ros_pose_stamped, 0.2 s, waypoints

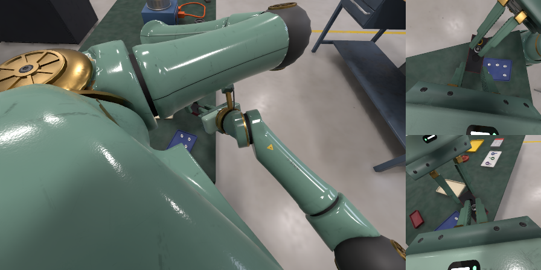R 334 333 121, 8 85 -53, 100 -9 0, 12. L 315 380 114, 16 -39 -91, -92 -40 1, 35. Camera 118 55 532, 32 42 -85, 80 -60 0
right_pose: {position: {x: 0.3339, y: 0.3334, z: 0.1212}, orientation: {x: -0.647, y: -0.589, z: -0.357, w: 0.328}}
right_gripper: {position: 0.0119}
left_pose: {position: {x: 0.3152, y: 0.3797, z: 0.1135}, orientation: {x: 0.818, y: -0.534, z: 0.177, w: 0.121}}
left_gripper: {position: 0.0350}

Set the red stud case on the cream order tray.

right_pose: {position: {x: 0.3342, y: 0.3329, z: 0.1242}, orientation: {x: -0.646, y: -0.590, z: -0.357, w: 0.327}}
right_gripper: {position: 0.0222}
left_pose: {position: {x: 0.3155, y: 0.3805, z: 0.1151}, orientation: {x: 0.818, y: -0.533, z: 0.179, w: 0.122}}
left_gripper: {position: 0.0000}
